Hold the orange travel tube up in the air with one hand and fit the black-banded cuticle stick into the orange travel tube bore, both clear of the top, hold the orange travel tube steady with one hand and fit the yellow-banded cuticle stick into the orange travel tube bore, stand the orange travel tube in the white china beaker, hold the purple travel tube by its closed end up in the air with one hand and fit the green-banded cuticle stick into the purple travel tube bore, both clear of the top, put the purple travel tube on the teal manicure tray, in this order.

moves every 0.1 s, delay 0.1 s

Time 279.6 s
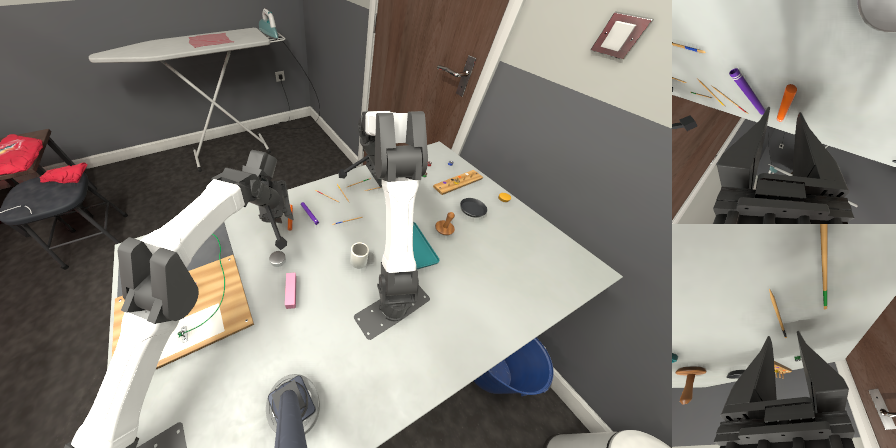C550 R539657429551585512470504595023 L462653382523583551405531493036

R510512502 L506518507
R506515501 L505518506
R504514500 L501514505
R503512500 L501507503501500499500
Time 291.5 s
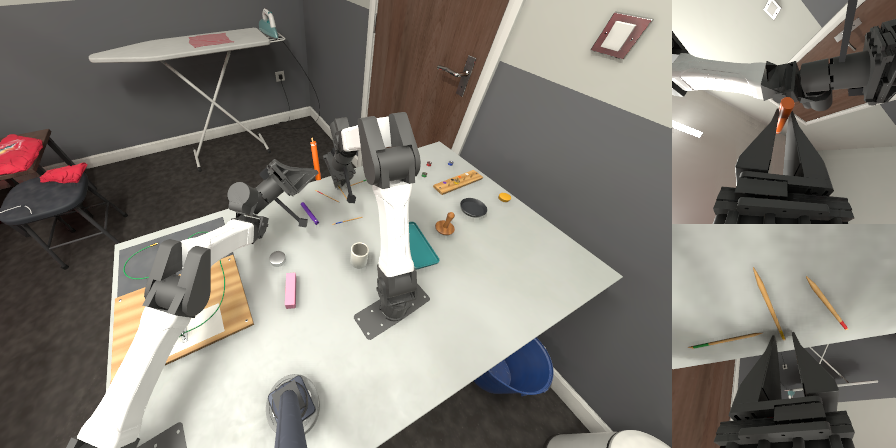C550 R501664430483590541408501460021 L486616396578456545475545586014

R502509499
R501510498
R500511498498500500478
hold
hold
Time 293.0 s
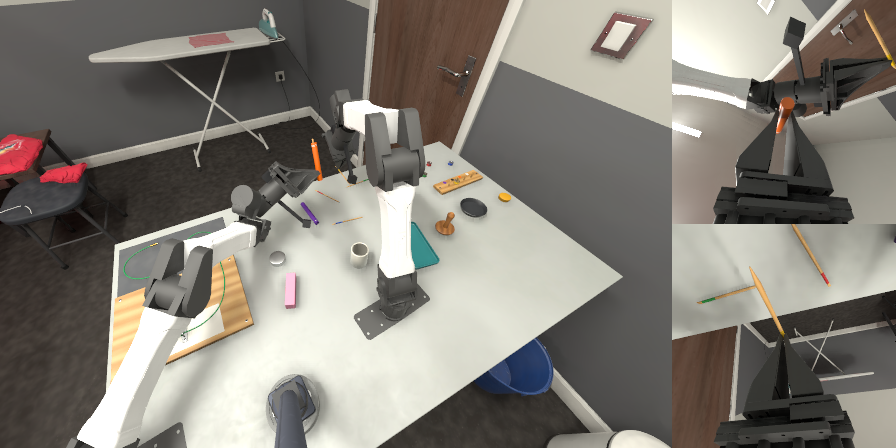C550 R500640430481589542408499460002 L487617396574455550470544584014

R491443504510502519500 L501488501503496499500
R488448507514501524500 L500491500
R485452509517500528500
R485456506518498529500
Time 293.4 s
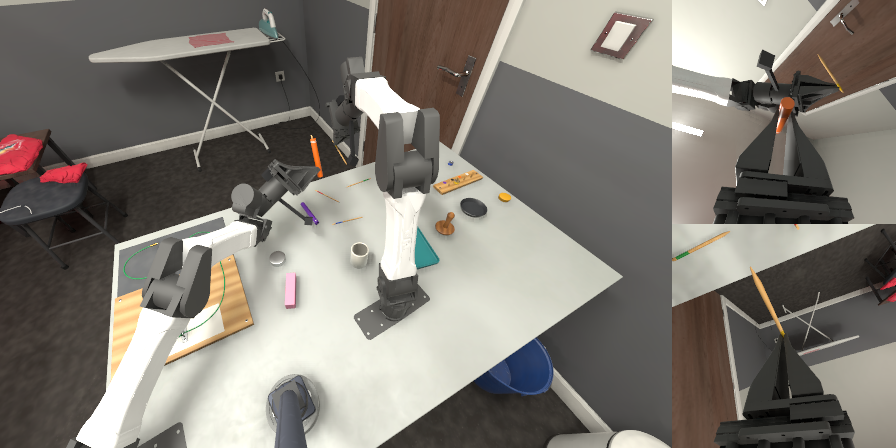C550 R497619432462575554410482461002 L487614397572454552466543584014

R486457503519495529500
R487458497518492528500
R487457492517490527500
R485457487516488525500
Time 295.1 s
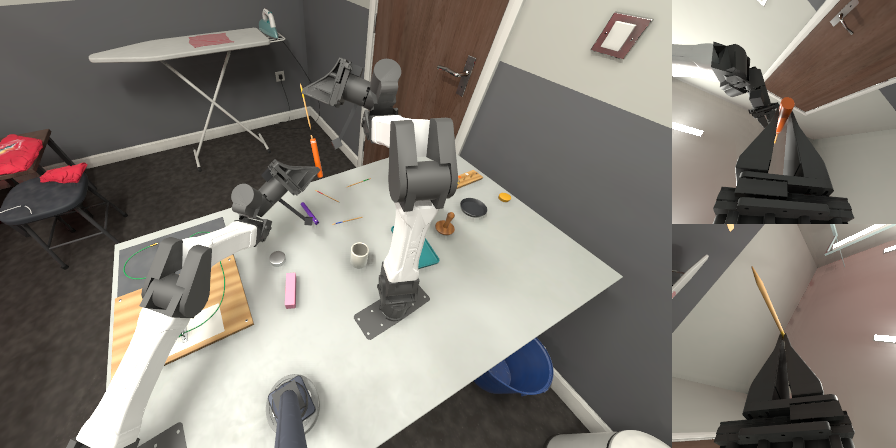C550 R476575423407479531482450415002 L487614397572454552466543584014

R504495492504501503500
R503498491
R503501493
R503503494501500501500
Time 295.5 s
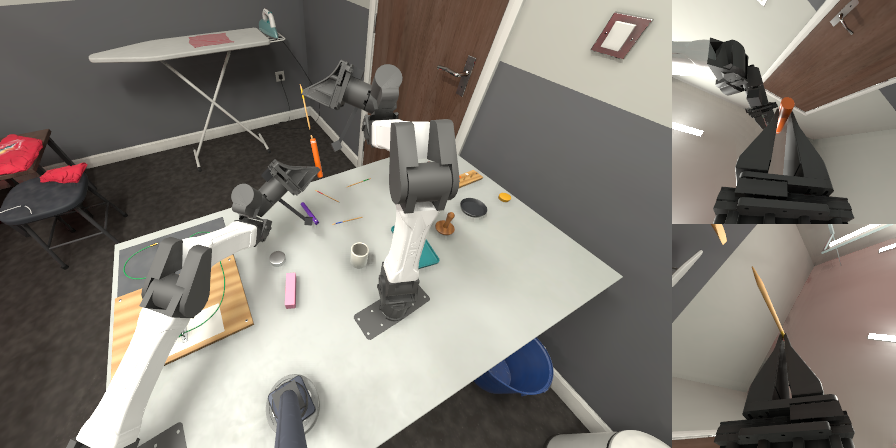C550 R477575420408476531483452414002 L487614397572454552466543584014

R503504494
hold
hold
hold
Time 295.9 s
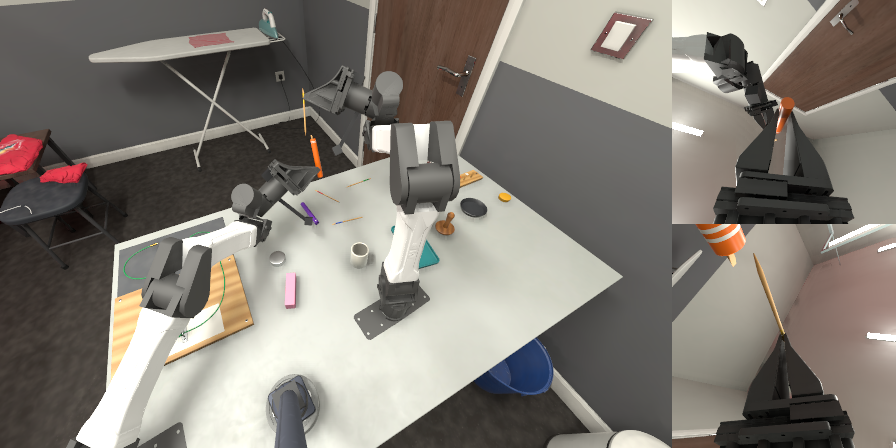C550 R477577419408476531483452414002 L487614397572454552466543584014

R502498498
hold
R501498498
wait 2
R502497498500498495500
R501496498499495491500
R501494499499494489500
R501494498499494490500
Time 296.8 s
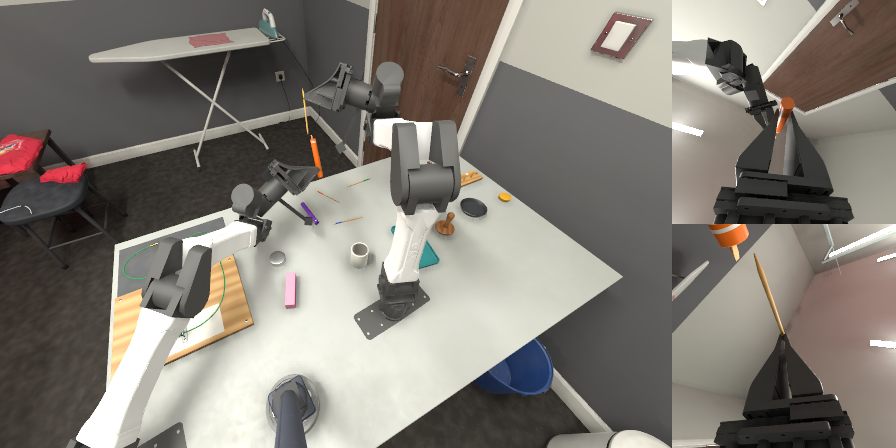C550 R477577419405484528483452414002 L487614397572454552466543584014

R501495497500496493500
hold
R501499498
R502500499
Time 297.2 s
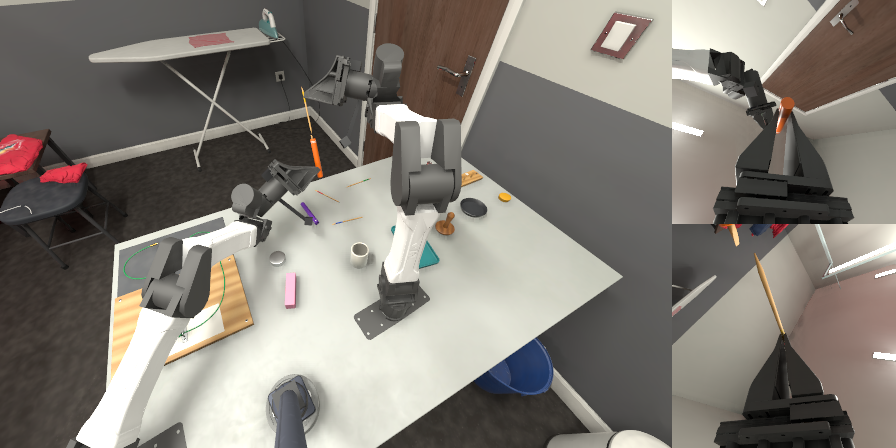C550 R477576419403491524483452414002 L487614397572454552466543584014

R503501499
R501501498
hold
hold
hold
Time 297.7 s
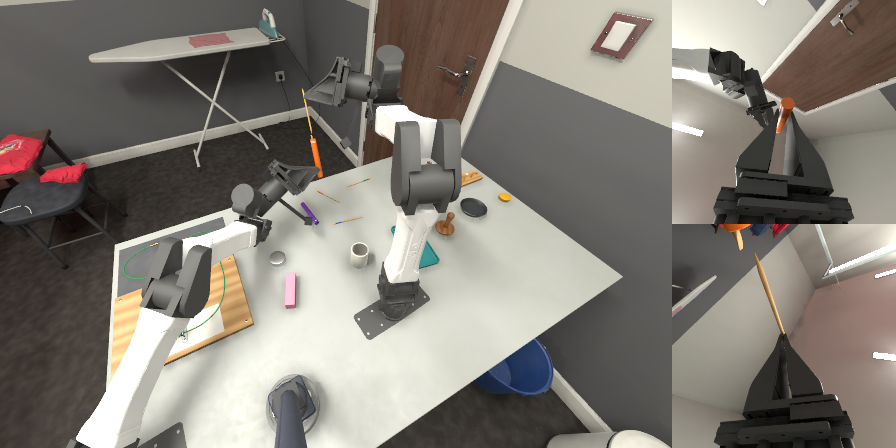C550 R477577419403491524483452414002 L487614397572454552466543584014

R501499498
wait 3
R502502501499501500500
R502504502498501501500
R502503500
R502502497
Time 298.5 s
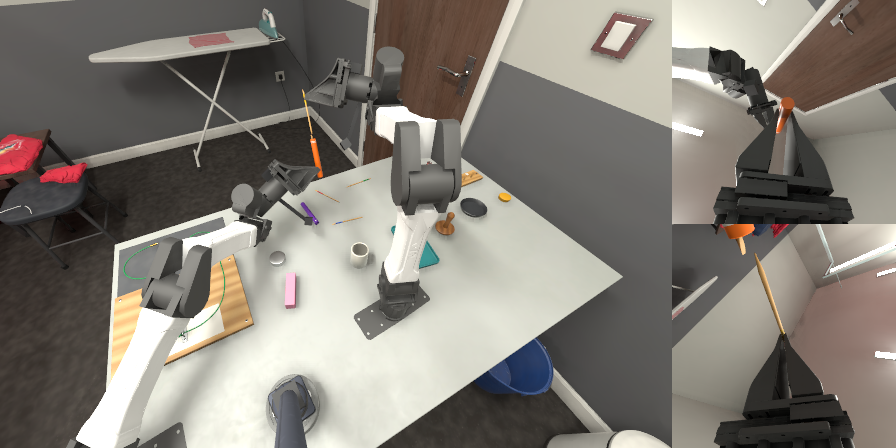C550 R478577419403491525483451415002 L487614397572454552466543584014

R502505496501500500500
R502506496
R503506496
R503505495
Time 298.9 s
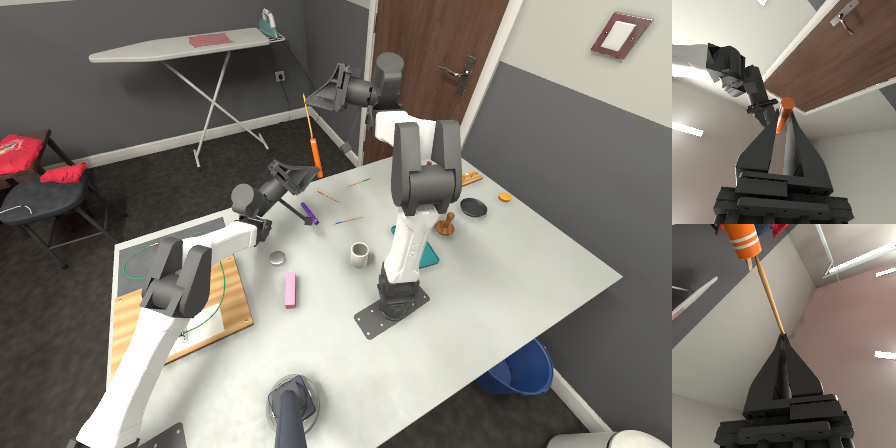C550 R478580418403491524483451415002 L487614397572454552466543584014

R502504495
R502504496
hold
hold
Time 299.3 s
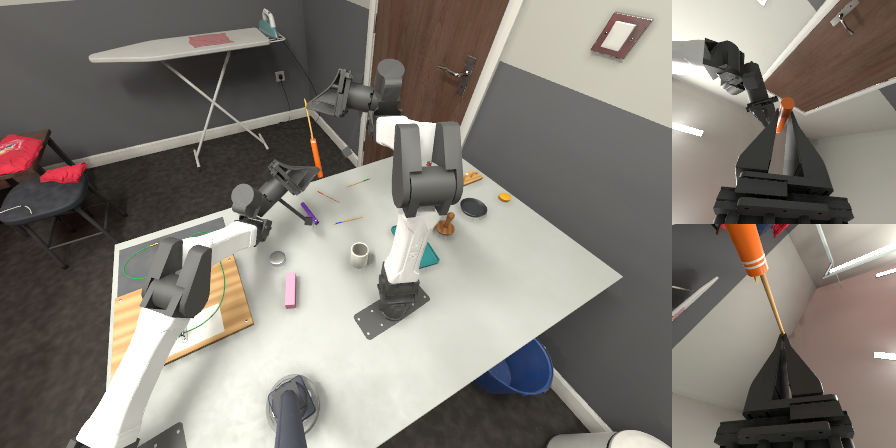C550 R479582417404491525483451414002 L487614397572454552466543584014

hold
R501502495502499500500
R502505493503499500500
R504510492
R504512491
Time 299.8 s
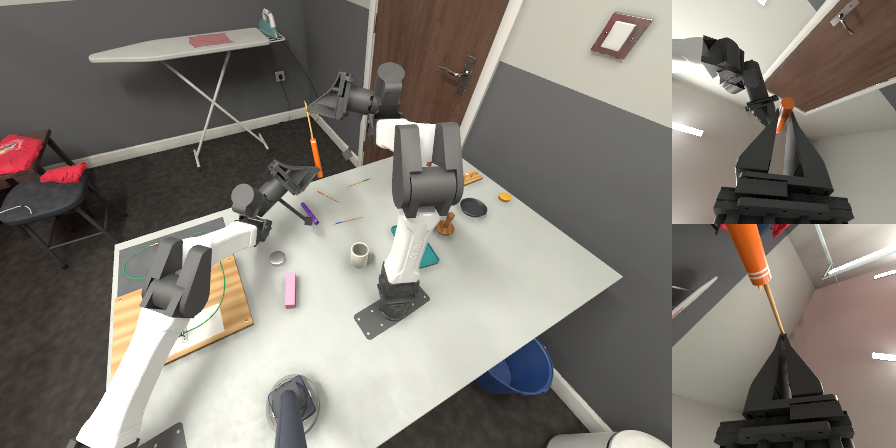C550 R479583416403491524483453414002 L487614397572454552466543584014

R504515490
R504515491
R505515491
R504513491
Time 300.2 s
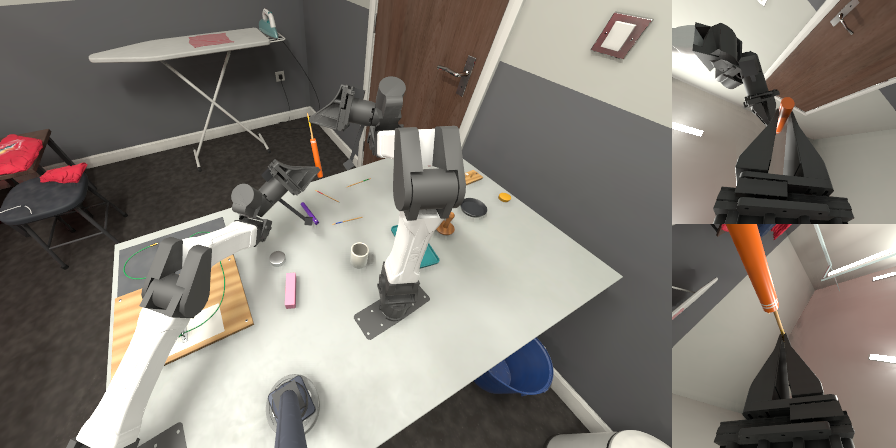C550 R480589413403490524483453413002 L487614397572454552466543584014

R504511491
R503509492
R503505495
R501502497500500501514
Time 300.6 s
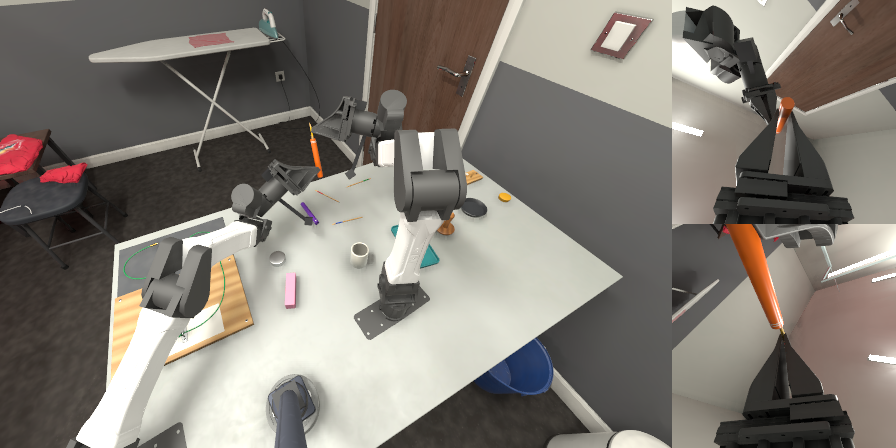C550 R481595410403490524483453413002 L487614397572454552466543584014

hold
hold
hold
hold
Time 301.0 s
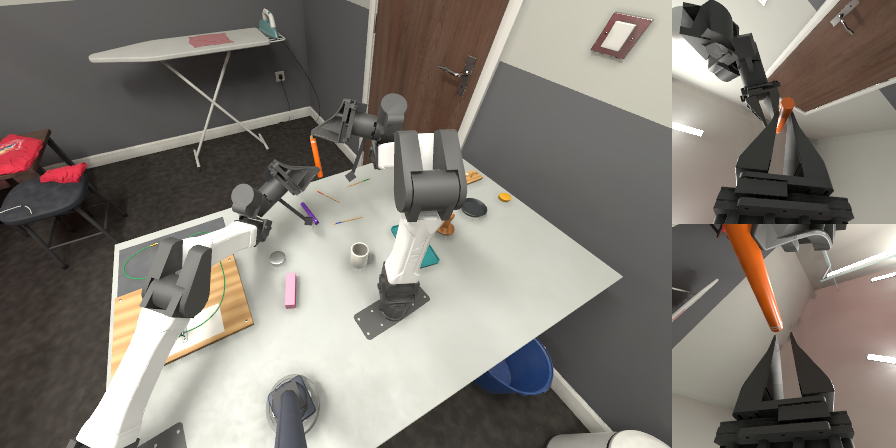C550 R481595410404490524483453413016 L487614397572454552466543584014

hold
R506484501501503501500
R510469502501506501500
R506465498502512501500
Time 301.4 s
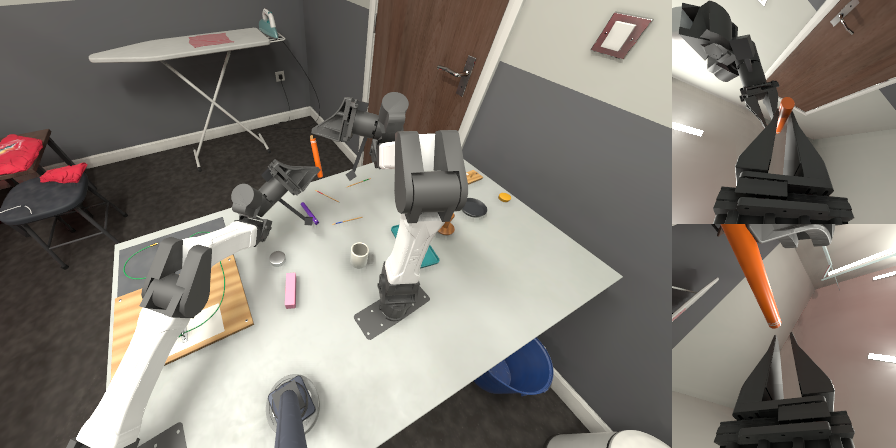C550 R483592410404489526482453414016 L487614397572454552466543584014

R499474493503518500500
R500488488503524496500
R503503485500527492527
R506517483495527488500
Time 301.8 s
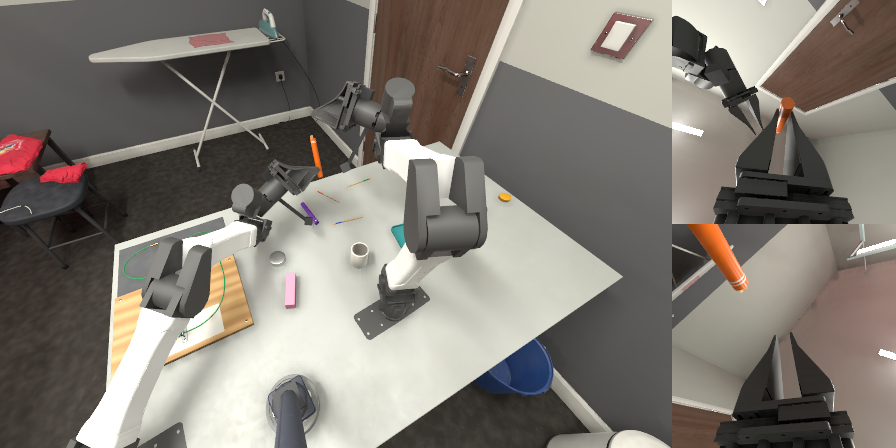C550 R483583407414489550459456420016 L487614397572454552466543584014

R508526482490524485500
R508529480485521484500
R508528478481518484500 L501494498502500501500
R506522476479516485500 L503498493504501506500
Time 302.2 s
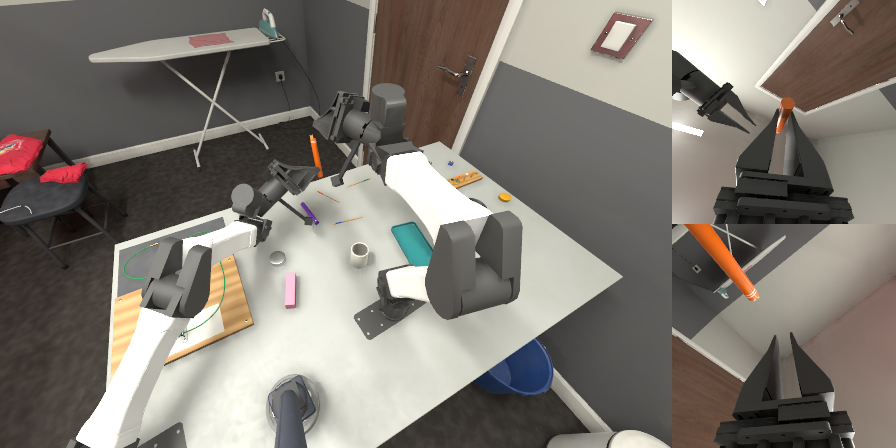C550 R486591400434512574429457444017 L487614397572454552466543584014

R505516474479515486500 L507503486506503512500
R505512471480513486500 L506504483509503515500
R508510469480513485500 L507502480511504516500
R512507469482512484500 L504502481511504516500
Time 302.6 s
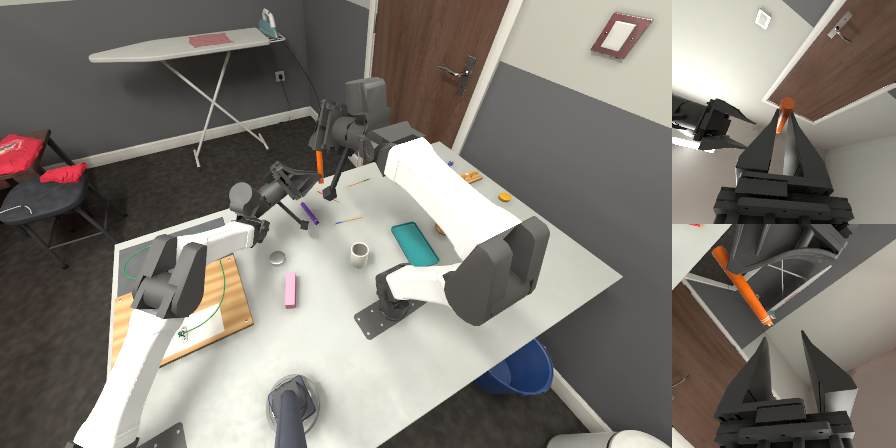C550 R488598390454544577413460471043 L489617392580462547463530588014

R514503472486511484500 L503501481510504514500
R515501477490509485500 L502501481509504512500
R514501484493508487500 L501500483508504509500
R509507496496505491500 L501498489505503505500
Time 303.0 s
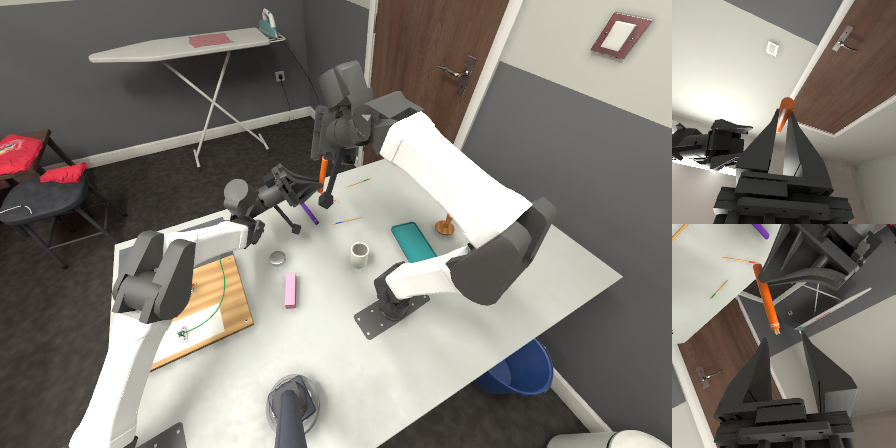C550 R493599380476565572404476489043 L489619386588472538464512592014

R504512506498503495500 L503497493
R501510507
hold
R501502502500500499500
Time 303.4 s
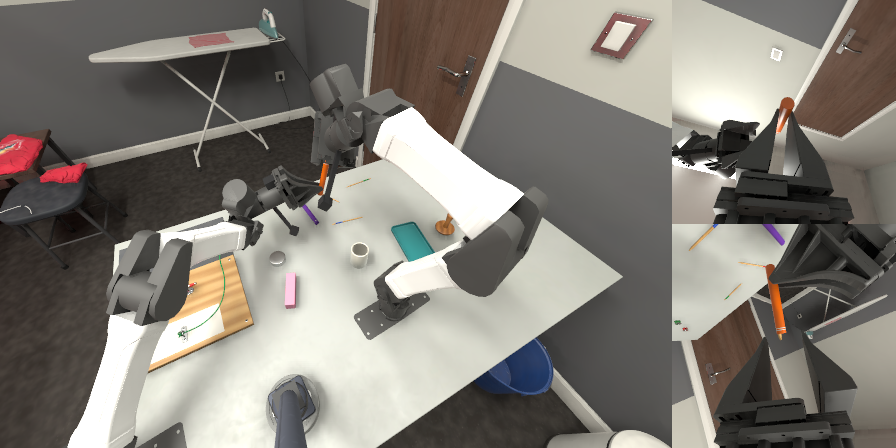C550 R494602380482568571402482493043 L489620384589474536465509593014

hold
hold
hold
R501505503501500500500
R501508504
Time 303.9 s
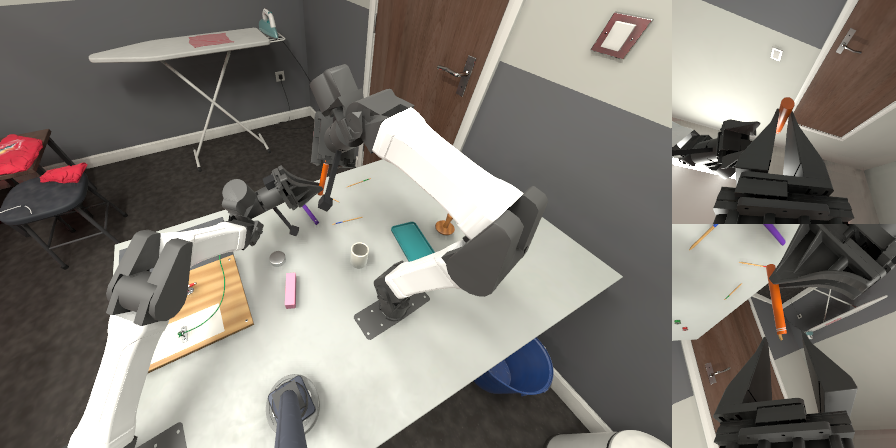C550 R494603381482568571402482493043 L489620384589474536465509593014

R500512506
R497513509
R497514511
R497514512499500500492
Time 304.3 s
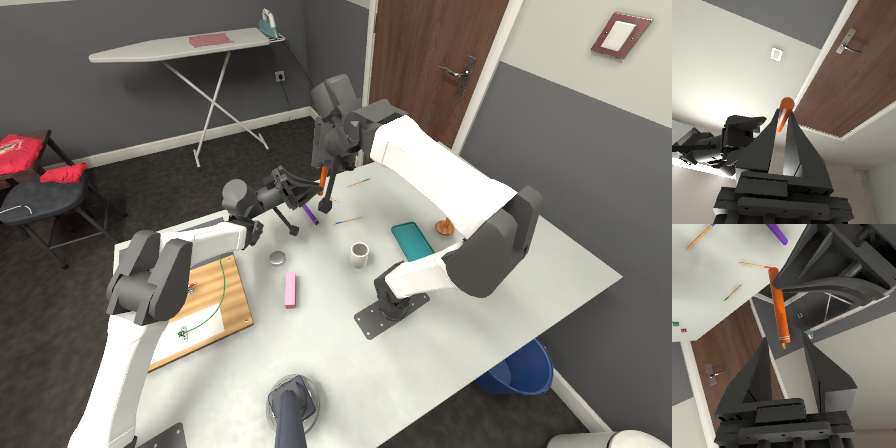C550 R494607383482568571402482493043 L489620384589474536465509593014

R497512511
R497510510499500500491
R498507506
R498505504
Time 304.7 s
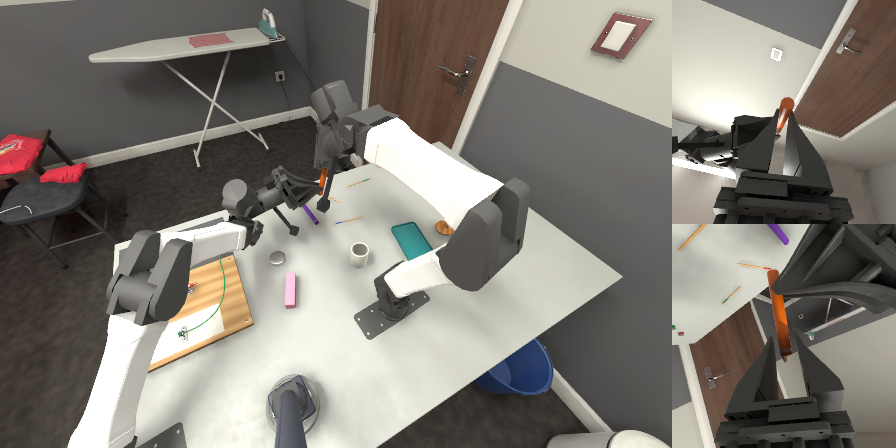C550 R493611387483568571402482493028 L489620384589474536465509593014

hold
R499502501500499500500
hold
R500502500500500500481
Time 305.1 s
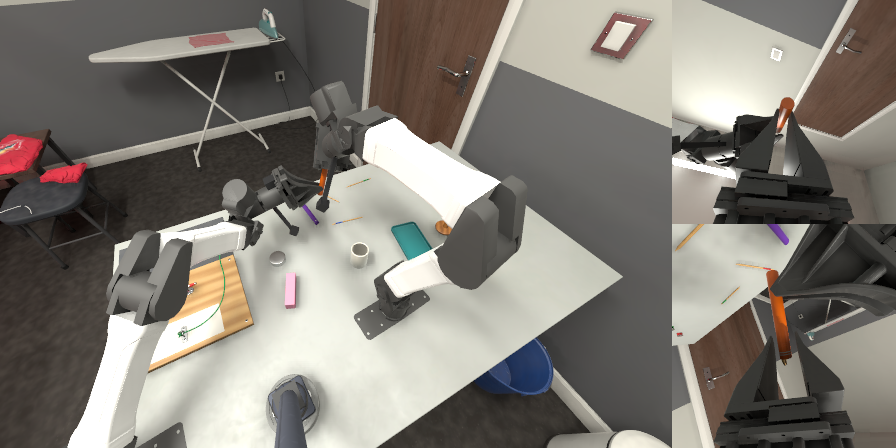C550 R492611388482568571402482493028 L489620384589474536465509593014

hold
R501501501500500501500
hold
hold
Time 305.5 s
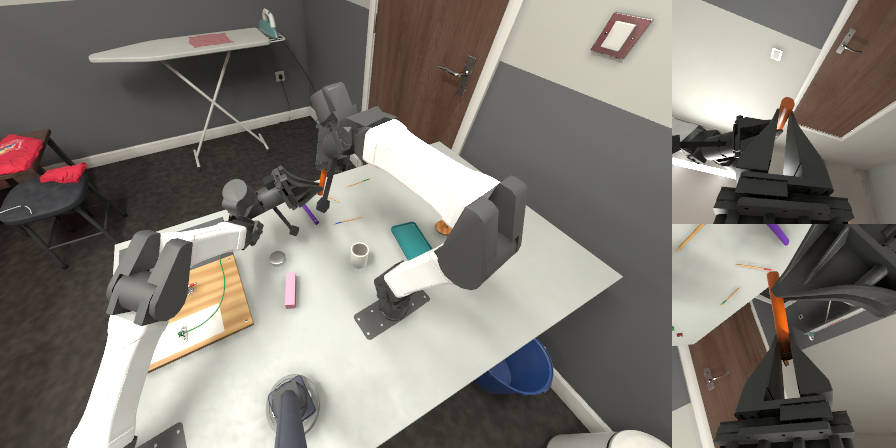C550 R493612388482568571402482493014 L489620384589474536465509593014

R500500500500500500494
R499500500500500500504
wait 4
L501495498501500500520
R499501500
hold
R500501500 L499495499
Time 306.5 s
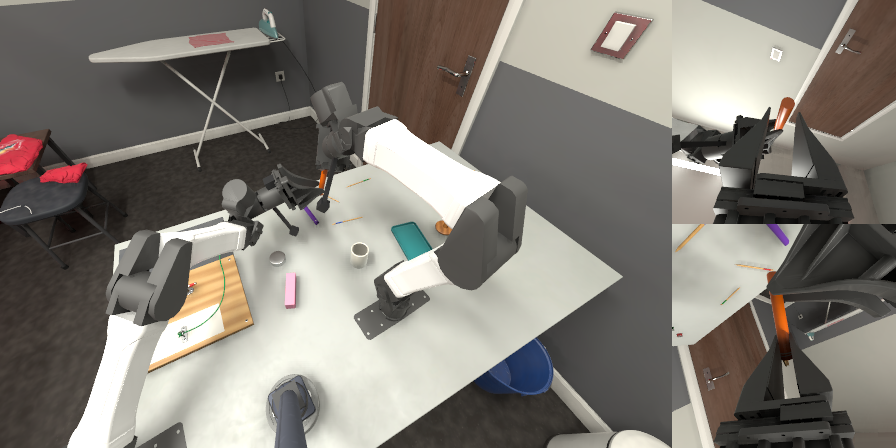C550 R492612388482568571402482493014 L489620384589474536465509593034

L491494496
L483494492
L475494490
R501502497 L471494490
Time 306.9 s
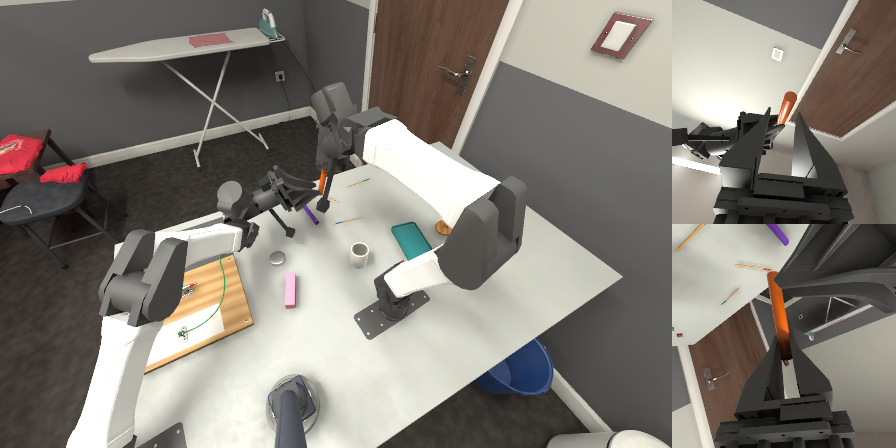C550 R492612388482568571402482493014 L485619382590474536465509593034

R510506485499502498500 L470493487
R521510471497505496500 L471492485501500500510
R530514460496508495500 L475489483
R534518456497509494500 L477487483
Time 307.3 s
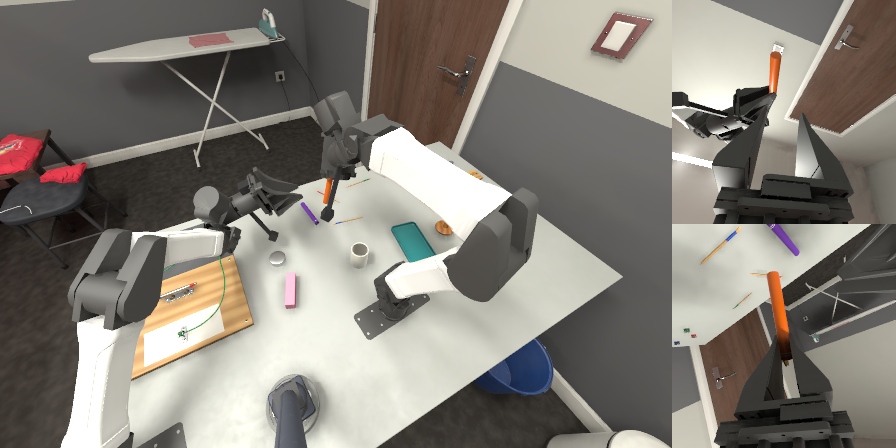C550 R498615381487571570401485497014 L474618377589474537464508593044

R536520454497509491500 L478488483
R535518453498509490500 L477491485
R531510457503509488500 L479494487500500501500
R527502465508508488500 L482494488
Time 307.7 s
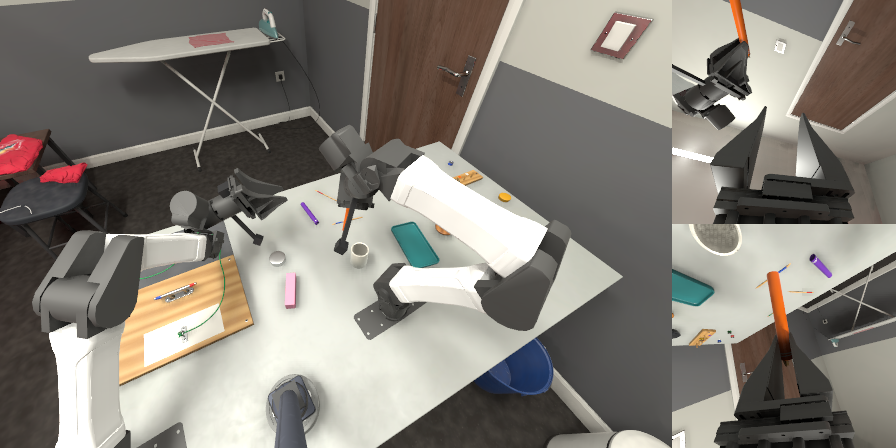C550 R511621363503573568401496509014 L465615372589474537464508593044

R520500478510505490500 L486494489
R515503489510502493500 L488495490
R508504496
hold
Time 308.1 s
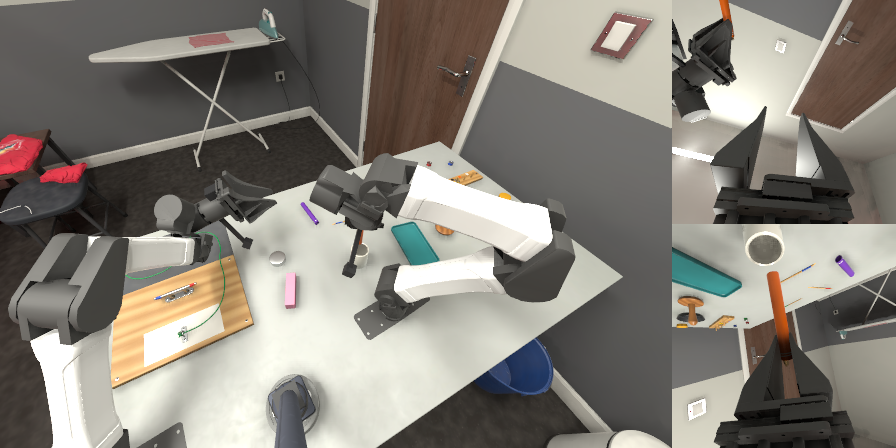C550 R517622355514563576401505514014 L460614368589475537464509593044

R503501499501501498500 L499497498
hold
hold
hold
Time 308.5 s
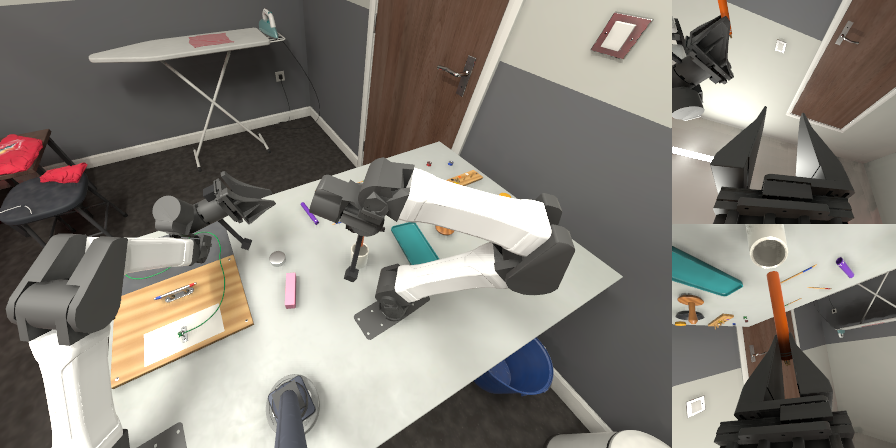C550 R517622355515562577401506514014 L460615368589475537464509593044

hold
hold
R502507500499503500500
R502514501499505500500
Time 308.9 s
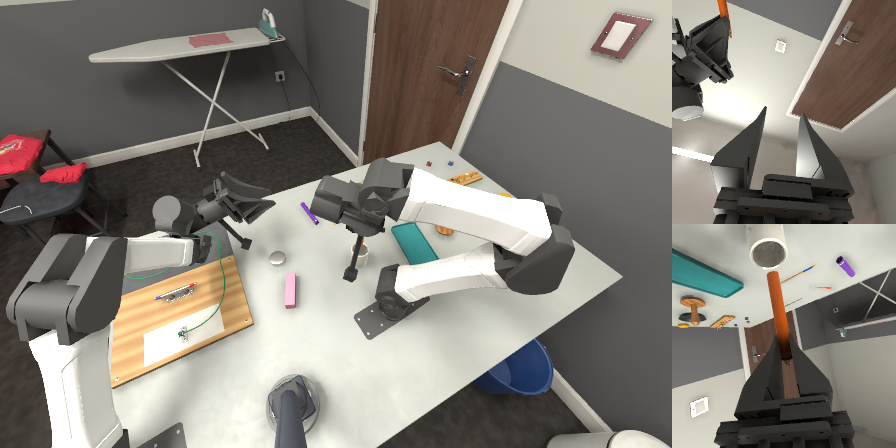C550 R517623355515562577401507514014 L460615368589475537464509593044

R501515501500505502500
R500514501
R500517500
R500522500
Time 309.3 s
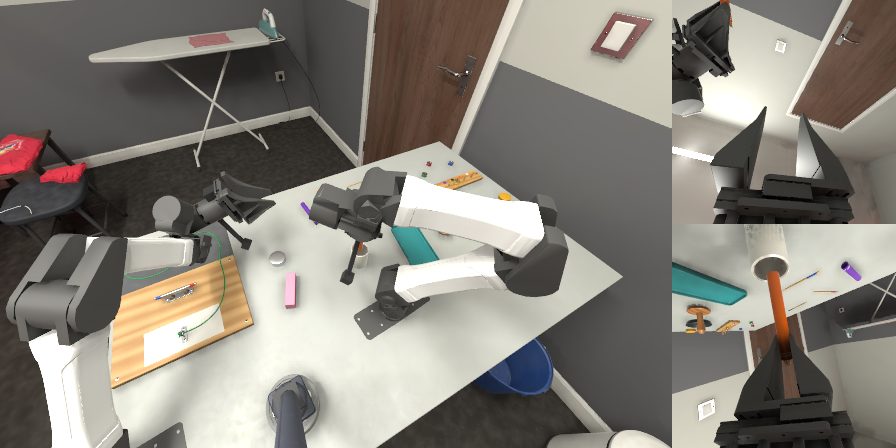C550 R518628356518562576402506518014 L460615368589475537464509593044

R502524500
R501524500500500501500
R501521500
R501516500500499500500
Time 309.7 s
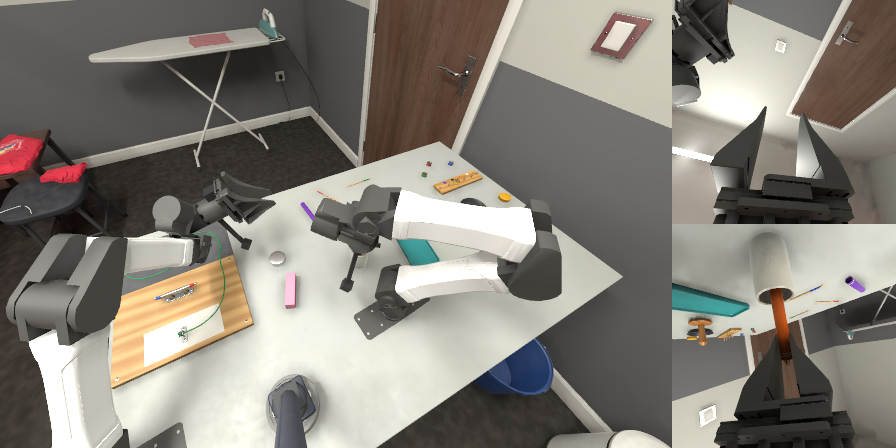C550 R518637355518563576402506518014 L460615368589475537464509593044

R501511500
R501509500
R500507500
R500505500
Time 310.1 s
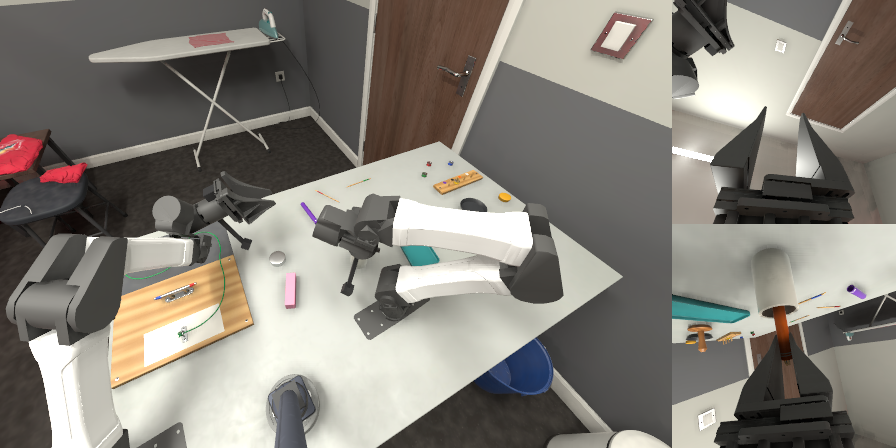C550 R518641356517562576402506517014 L460615368589475537464509593044

R500503500
R500502500499500500515
hold
hold
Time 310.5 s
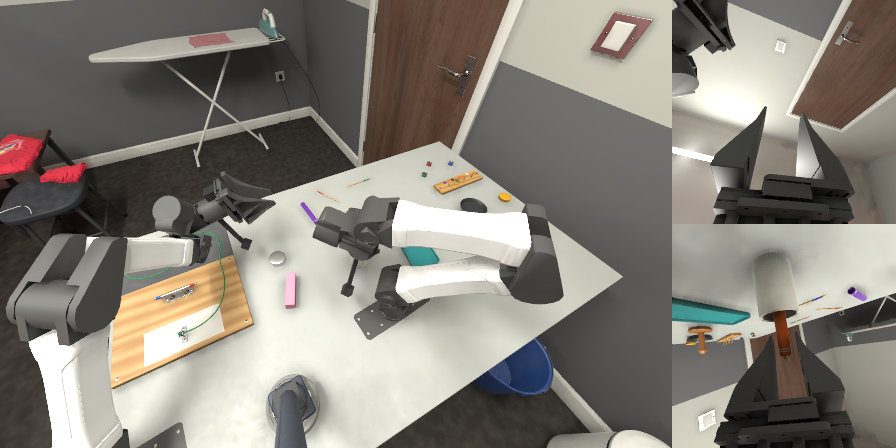C550 R518642356518563576402507517029 L460615368589475537464509593044

hold
hold
hold
R497485490499499499500
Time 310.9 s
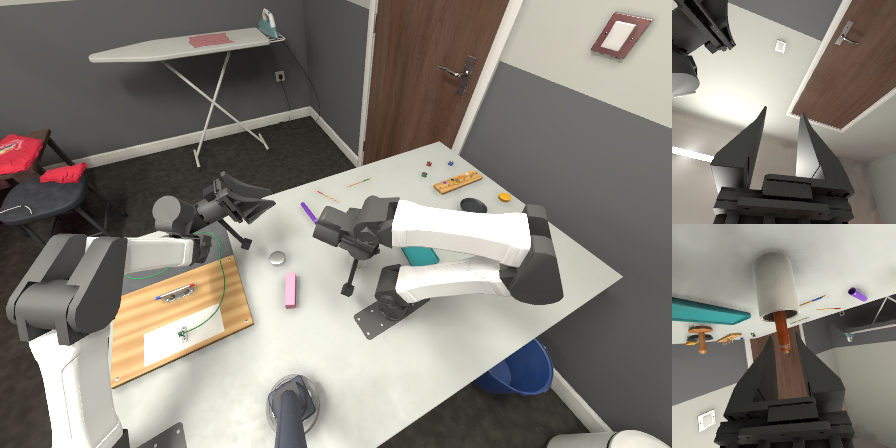C550 R519642356518563576402507517029 L460615368589475537464509593044

R495472481496499498500
R494474477489498496500
R495489477480497493500
R489501481474493494500
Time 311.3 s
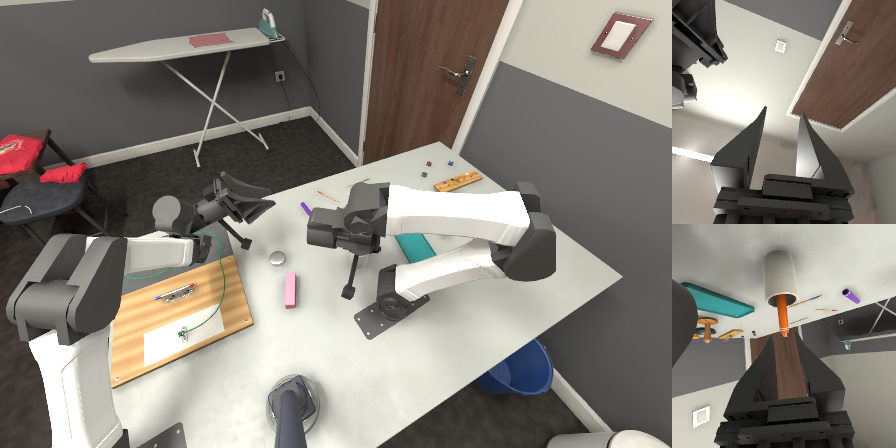C550 R518634349520569570402514514029 L460615368589475537464509593044

R480507489473488496515
R473512503478481496500
R469515516485475497500
R465518529491471498500
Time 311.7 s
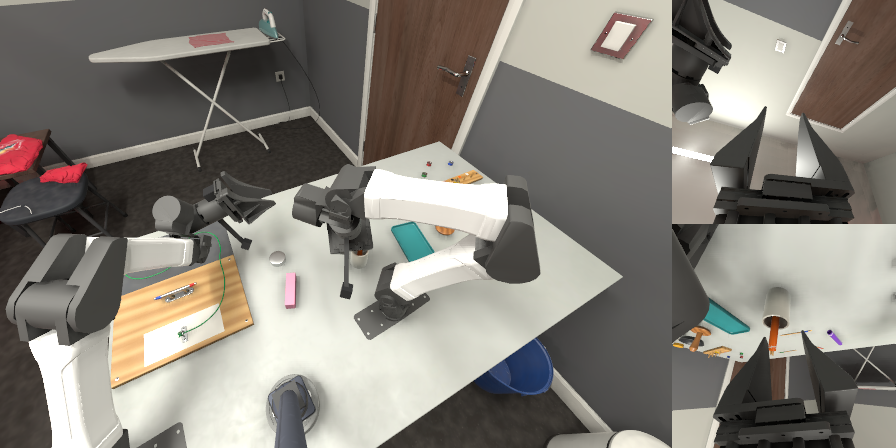C550 R510637346515587547403523489044 L460615368589475537464509593044

R463520539495471499500
R464519545497476502500
R466517549497483505500
R467513554497490509500
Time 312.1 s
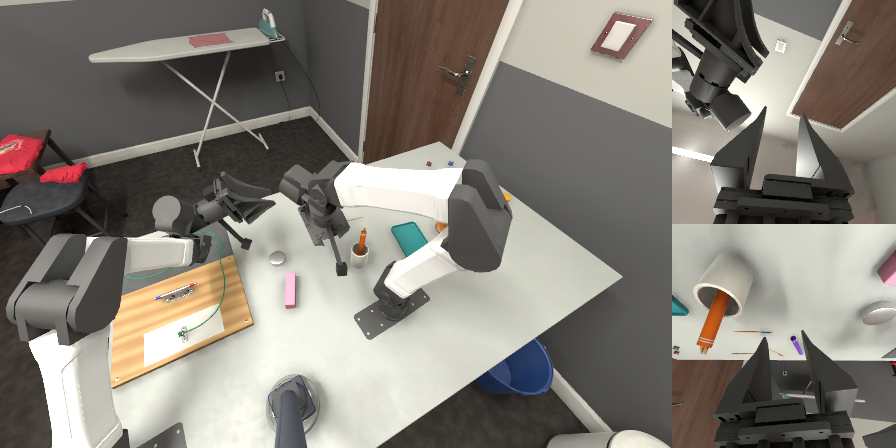C550 R496645360500591542413521455044 L460615368589475537464509593044

R469511557497495512500
R475512557498498512500
R481516554499498511500
R487522540500498507500
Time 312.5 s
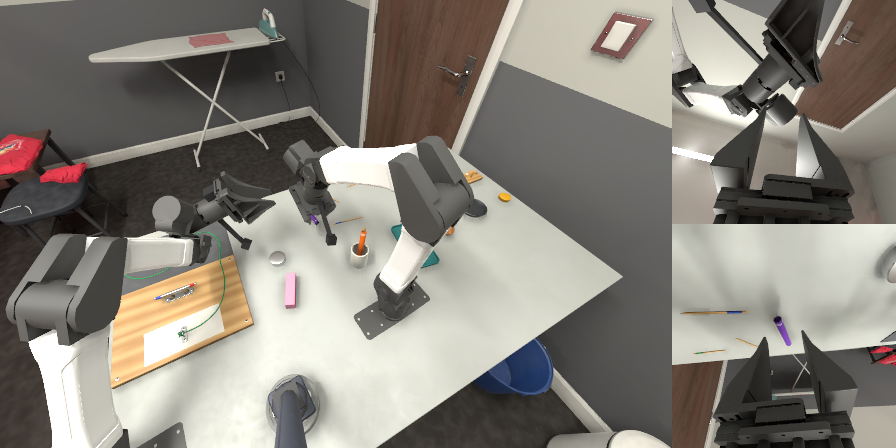C550 R485650381484591538414506449044 L460615368589475537464509593044

R492525524500498504500
R495518512
hold
hold
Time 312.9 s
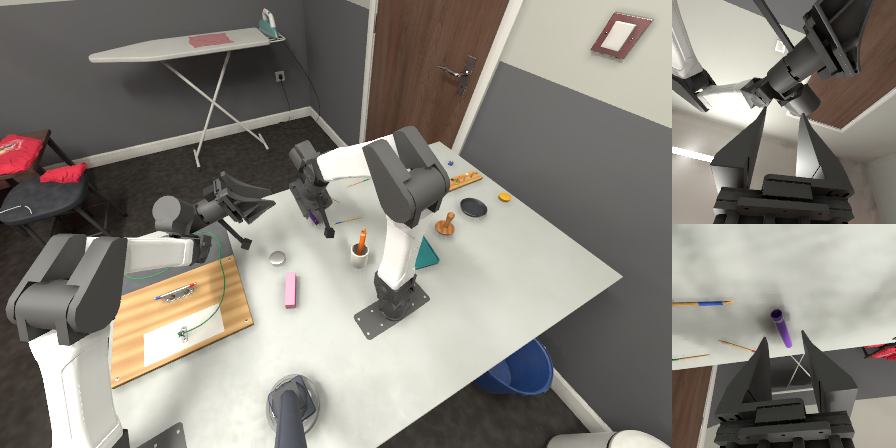C550 R482657389479591537414501449044 L460615368589475537464509593044

hold
hold
R498511506500499500492
R496520511501498500500
R497521509
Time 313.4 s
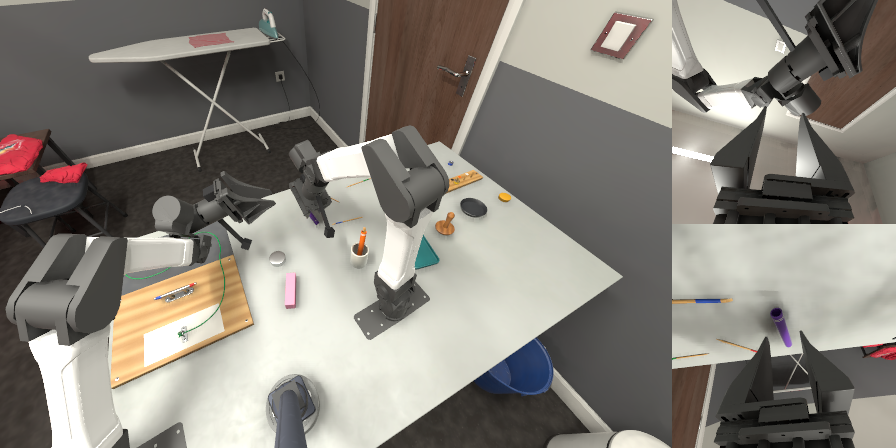C550 R482658390479590538414502448036 L460615368589475537464509593044

R499515504
R499510502
R499508501
R500508500
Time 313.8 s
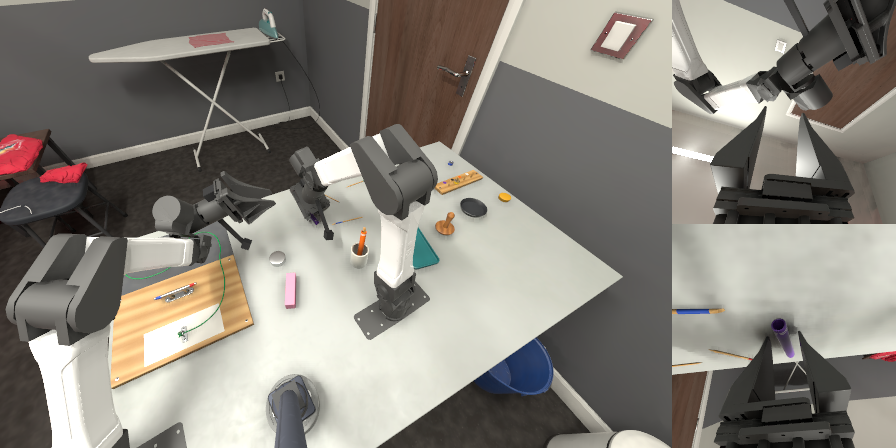C550 R481664393479590538415502447036 L460615368589475537464509593044

R501508500
R500507499
R500507499499500501473
R501507500
hold
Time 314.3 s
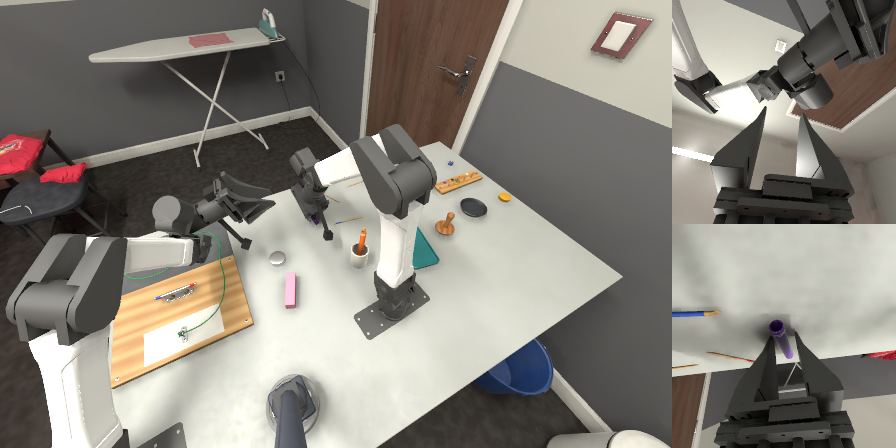C550 R480664393477590538415501447016 L460615368589475537464509593044

hold
hold
R502506500500500499495
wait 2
R503507499
R503504499 L500497499502501501500
R503494500 L503504506508500504500
R503481498500500500500 L506510516515498508500
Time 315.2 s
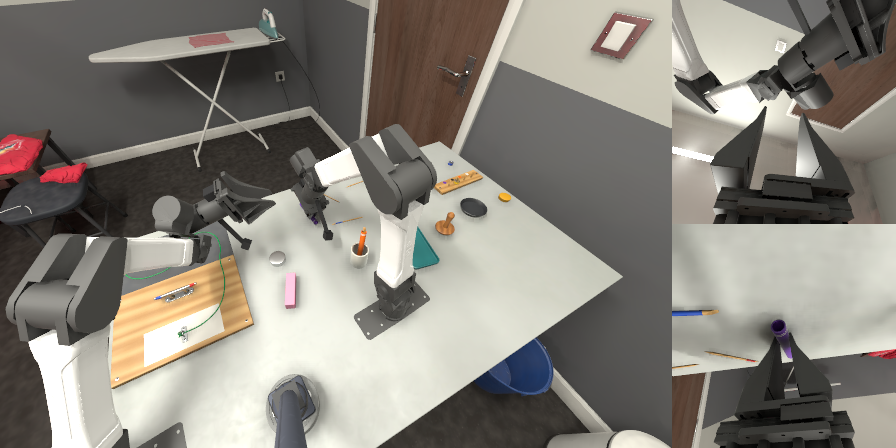C550 R480664393477589539415501447013 L460615368590475536465508593044

R506470499500499500500 L511515523521497510500
R508463499500498499500 L516517525525498512500
R512463499499497498500 L518518525527498513500
R516465498497497496500 L519517524529498513500
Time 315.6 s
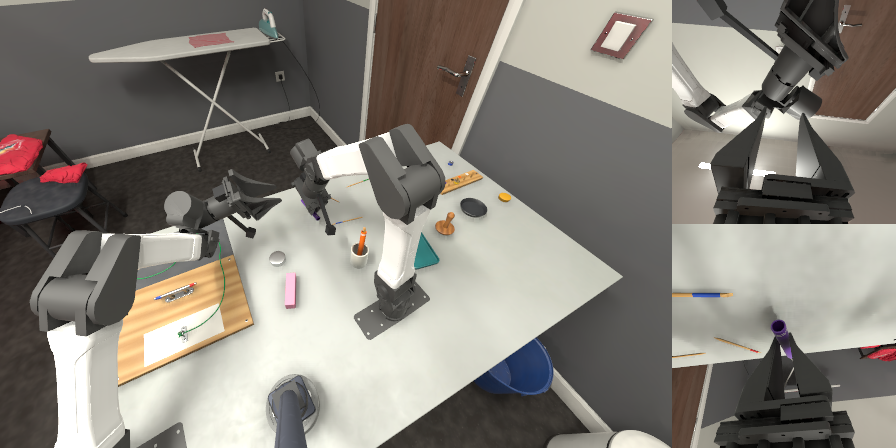C550 R482656392478590537416502446013 L463618375591477533462479590044

R519468496495496495500 L519516523530498513500
R519469495494496495500 L518514522531498513500
R520470493494495496500 L519513520531499512500
R520470493494495497500 L521513518531499511500
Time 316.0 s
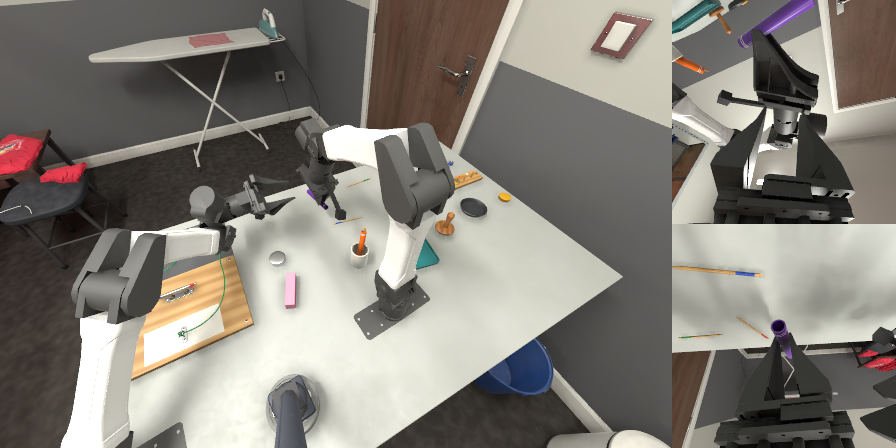C550 R489644390483594530419504442013 L470624385594481528467438571044

R520472493495496497500 L521513514529500510500
R519474492495496497500 L521512510526500509500
R517478491495496498500 L518510508522500507500
R514480492496497499500 L517509506519500506500
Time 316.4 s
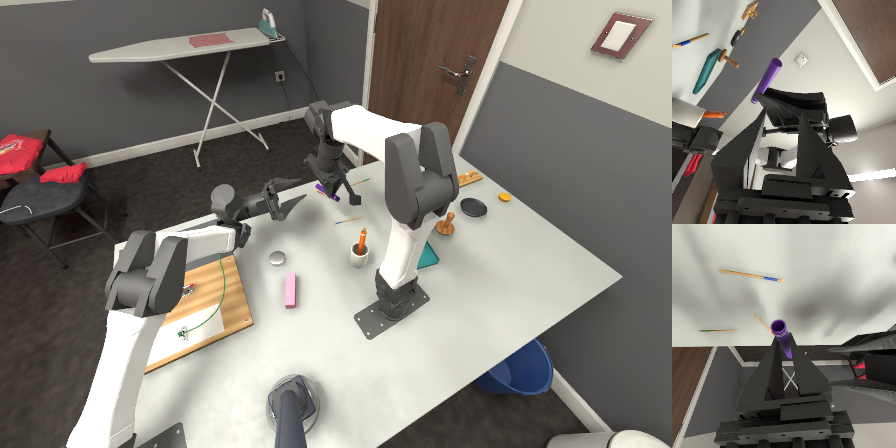C550 R497633387487597522422503437013 L478627391596484522476411539044

R511483493497498499500 L517506506515500504500
R508486495498498499500 L517504506510500503500
R505491497 L512503504505499502500
L506503502
